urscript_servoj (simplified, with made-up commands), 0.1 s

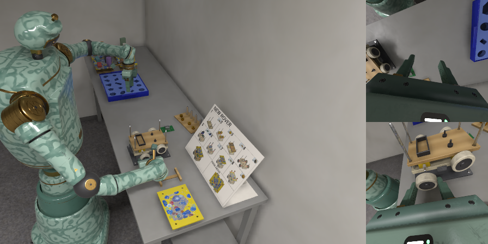R joints 41 26 -49 68 130 -88 114, 449 -71 69, -23 83 -50, 96 26 0, 50. L joints 41 73 -34 122 122 -122 68, 372 372 226, 0 0 -100, 26 97 0, 61. Torso joints 367. Base. Camera 447 -1028 1008, 14 79 -59, 99 -13 6
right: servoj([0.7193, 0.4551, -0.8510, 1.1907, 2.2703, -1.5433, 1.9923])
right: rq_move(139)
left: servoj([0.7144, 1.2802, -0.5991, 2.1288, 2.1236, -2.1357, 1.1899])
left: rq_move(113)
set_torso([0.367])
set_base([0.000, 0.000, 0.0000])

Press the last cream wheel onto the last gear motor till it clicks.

right: servoj([0.7203, 0.4548, -0.8511, 1.1904, 2.2710, -1.5437, 1.9928])
right: rq_move(166)
set_base([0.000, 0.000, -0.0001])
